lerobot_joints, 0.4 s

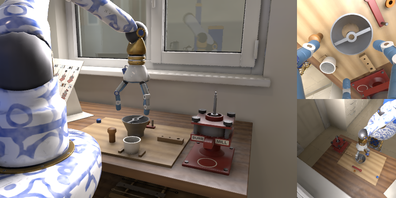R joints -45 46 -62 108 48 58 25, 501 0 128, -1 0 -100, 45 -89 0, 111, tips 0 -64 147, 55 31 147, -55 32 147. Torso joints 531. Camera -244 -387 352, 89 41 -23, 42 -91 0
{"j1.pos": -45.1, "j2.pos": 46.3, "j3.pos": -61.9, "j4.pos": 107.7, "j5.pos": 48.5, "j6.pos": 58.0, "j7.pos": 24.9, "grip.pos": 78, "thumb_x.pos": 0.0, "thumb_y.pos": -63.6, "thumb_z.pos": 146.8, "index_x.pos": 55.0, "index_y.pos": 31.5, "index_z.pos": 146.9, "middle_x.pos": -55.0, "middle_y.pos": 31.8, "middle_z.pos": 147.2, "t1.pos": 531.4}

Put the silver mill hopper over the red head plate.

{"j1.pos": -43.2, "j2.pos": 51.0, "j3.pos": -58.0, "j4.pos": 102.8, "j5.pos": 51.6, "j6.pos": 57.1, "j7.pos": 26.9, "grip.pos": 79, "thumb_x.pos": 0.0, "thumb_y.pos": -63.8, "thumb_z.pos": 146.8, "index_x.pos": 55.3, "index_y.pos": 31.6, "index_z.pos": 146.9, "middle_x.pos": -55.3, "middle_y.pos": 31.9, "middle_z.pos": 147.1, "t1.pos": 531.2}
